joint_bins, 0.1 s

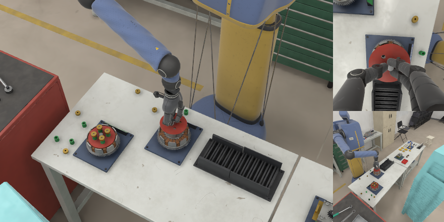R joints 86 10 -109 102 -71 -8 -9, 632 100 152, 0 0 -100, -98 -17 0, 0, tips 0 -12 175, 15 5 176, -15 14 178. Torso joints 895. Base. Camera 1535 887 1749, -46 -41 -79, -64 76 -3

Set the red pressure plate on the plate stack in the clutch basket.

127 128 128 125 129 132 121 1 128 128 128 128 128 128 128 127 128 128 128 128 128
